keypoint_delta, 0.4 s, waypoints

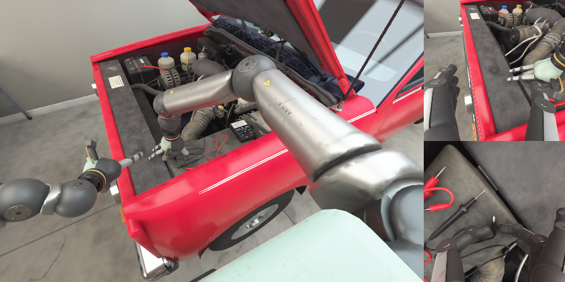R -163 642 470, -7 100 1, -99 -7 11, 12, tips 0 -16 129, 23 103 129, 0 14 131, -23 102 129. L -315 479 356, -13 52 84, 99 0 16, 126, tips 0 76 145, 23 -74 147, 0 -74 147, -23 -74 147. Base. Head -25 48. Camera 1647, 0 74 67, 100 0 0

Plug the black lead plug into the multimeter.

R500502500488499501512501498t500505500i500500500m500492500r500499500 L500500500500501501500500501 B500500500
